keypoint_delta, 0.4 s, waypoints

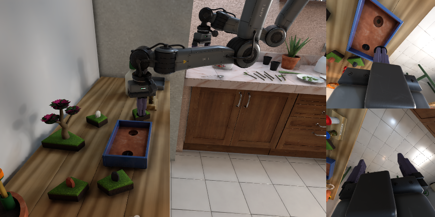R 220 271 1121, 0 100 0, 74 0 67, 94. L -61 390 674, 0 100 0, 95 0 32, 3. Base. Camera 1397, 3 48 88, 100 -6 0

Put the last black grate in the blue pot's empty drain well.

R500500500 L461454552498500494505500509 B500500500
